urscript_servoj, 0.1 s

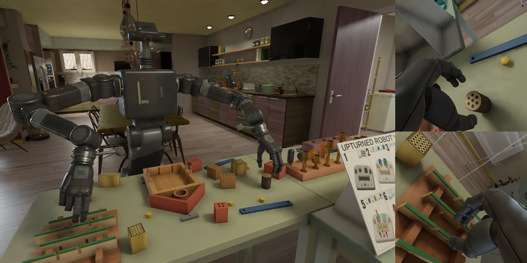R joints 71 60 -89 98 -142 62 -125, 521 -375 80, -3 -25 -97, 99 -11 0, 25, tips 15 27 125, 24 67 126, 6 66 125, -10 40 66, -22 39 59. L joints 63 50 -72 85 48 -57 45, 586 303 89, 0 0 -100, -100 -6 0, 58, tips 15 -10 125, 24 -83 126, 6 -83 125, -10 -40 66, -21 -39 60. Torso joints 352. Base. Camera 1147 -336 462, -84 47 -26, 49 87 -1
servoj([1.2412, 1.0559, -1.5594, 1.7155, -2.4825, 1.0895, -2.1740]) # right
rq_move(190) # right
set_thumb([0.015, 0.027, 0.125]) # right
set_index([0.024, 0.067, 0.126]) # right
set_middle([0.006, 0.066, 0.125]) # right
set_ring([-0.010, 0.040, 0.066]) # right
set_little([-0.022, 0.039, 0.059]) # right
servoj([1.1060, 0.8658, -1.2547, 1.4814, 0.8299, -0.9969, 0.7927]) # left
rq_move(100) # left
set_thumb([0.015, -0.010, 0.125]) # left
set_index([0.024, -0.083, 0.126]) # left
set_middle([0.006, -0.083, 0.125]) # left
set_ring([-0.010, -0.040, 0.066]) # left
set_little([-0.021, -0.039, 0.060]) # left
set_torso([0.352])
set_base([0.000, 0.000, 0.0000])

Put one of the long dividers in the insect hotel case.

servoj([1.2279, 1.0507, -1.5630, 1.7058, -2.4968, 1.0772, -2.1624]) # right
rq_move(188) # right
set_index([0.024, 0.066, 0.126]) # right
set_little([-0.021, 0.039, 0.060]) # right
servoj([1.0931, 0.8605, -1.2563, 1.4727, 0.8178, -0.9834, 0.7974]) # left
rq_move(99) # left
set_middle([0.006, -0.084, 0.125]) # left
set_base([0.000, 0.000, -0.0001])
